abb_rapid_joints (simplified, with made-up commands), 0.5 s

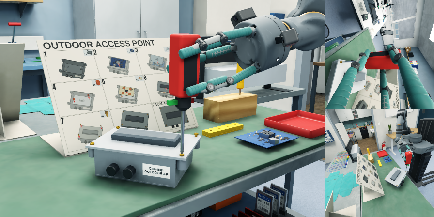R joints 69 -110 37 134 -17 -82 89, 368 313 241, 17 96 -24, -46 29 84, 60. Torso joints 802. Camera -75 696 314, 77 -59 -24, -60 -80 1
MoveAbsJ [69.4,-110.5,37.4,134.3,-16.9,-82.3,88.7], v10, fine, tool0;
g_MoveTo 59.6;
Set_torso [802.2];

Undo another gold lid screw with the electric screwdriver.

MoveAbsJ [69.2,-110.3,38.8,133.6,-16.6,-83.0,89.1], v20, fine, tool0;
g_MoveTo 44.6;
Set_torso [801.3];
